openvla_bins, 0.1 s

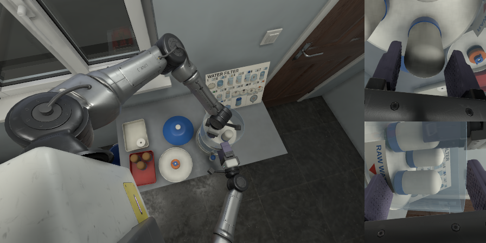R 204 137 792, -24 -83 51, -4 -52 -86, 94. L 161 45 826, 0 36 93, -37 87 -34, 56. Base. Head 60 69. Camera 1820, 0 -36 -93

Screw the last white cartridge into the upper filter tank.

128 128 128 128 128 128 255 128 128 127 128 112 87 152 128 128 128 128 128
